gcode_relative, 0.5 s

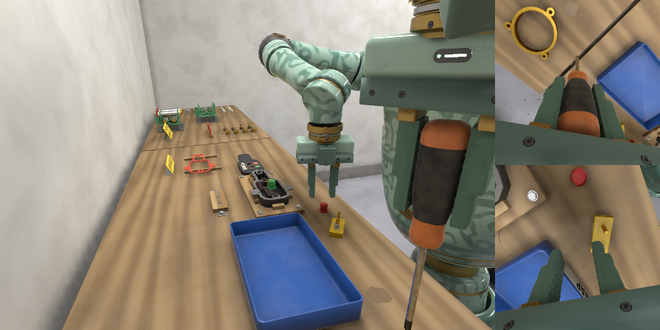R 361 -21 91, -1 0 -100, -96 28 1, 32. L 445 338 263, -1 0 -100, 53 -85 0, 29. Base. Camera 620 504 375, -17 -92 -35, -98 20 -5

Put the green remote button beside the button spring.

T1 G91 G1 X50.9 Y-96.7 Z9.2 A0.2 B0.0 C12.4 S32.2
T2 G91 G1 X0.0 Y0.0 Z0.0 A0.0 B0.0 C0.0 S0.0
